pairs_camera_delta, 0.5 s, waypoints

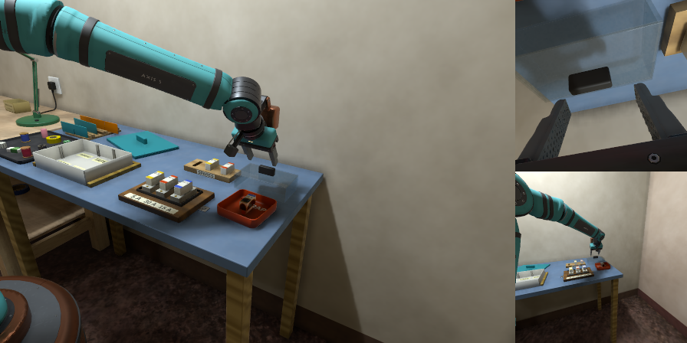R 13 -38 865, 21 55 81, -89 -24 40, 68. Camera 1203, 5 -91 -41

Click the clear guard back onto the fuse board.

position x=+15 y=+3 z=+9 rotation rx=+0.2 ry=+0.2 rz=-0.3
